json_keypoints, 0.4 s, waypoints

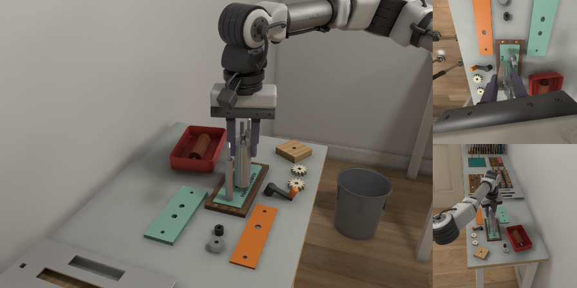R 716 196 105, -1 0 -100, 92 39 0, 29. Base. Camera 449 726 451, 46 -74 -49, -86 -51 -2
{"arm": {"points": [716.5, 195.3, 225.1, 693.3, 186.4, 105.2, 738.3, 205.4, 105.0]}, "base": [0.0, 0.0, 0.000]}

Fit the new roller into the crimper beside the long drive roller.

{"arm": {"points": [729.5, 196.2, 223.1, 719.8, 192.9, 103.1, 738.6, 200.8, 103.1]}, "base": [0.1, -0.4, 0.000]}
